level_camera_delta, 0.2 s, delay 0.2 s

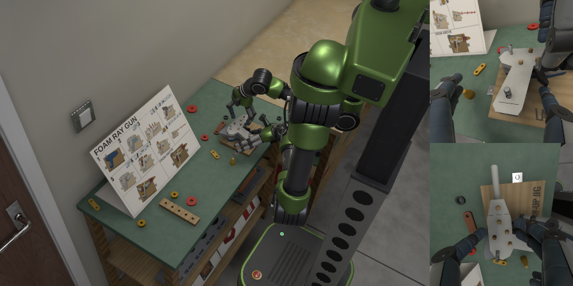R 144 1194 1256, 1 100 -2, 85 -2 -53, 47, tips 0 -34 145, 12 30 147, -12 32 147. L 161 1223 1163, -79 57 21, 43 28 86, 126, tips 0 74 146, 12 -73 146, -12 -73 146. Base. Camera 1281, 2 73 68, 100 -3 0

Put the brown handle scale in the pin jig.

R500489500500500500502t500500500i500504500m500501500 L500500500500500500499t500500500i500499500m500500500 B500500500
